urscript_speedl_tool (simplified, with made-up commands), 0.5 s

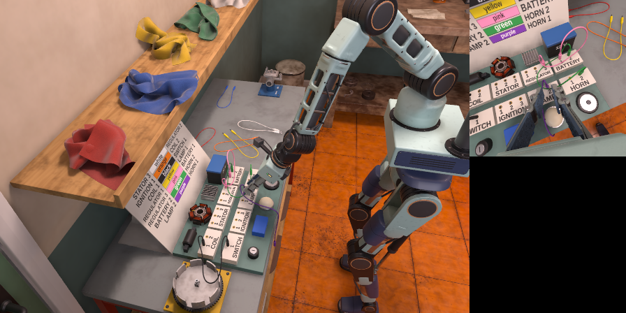R 25 831 800, -46 85 25, 40 -5 91, 22. Base. Camera 1721, -2 66 75, 100 3 0

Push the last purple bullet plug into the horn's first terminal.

speedl(in_tool([-0.108, 0.059, -0.121, 0.43, -0.56, -0.02]), a=5)
rq_move(209)
set_base([0.000, 0.000, 0.000])
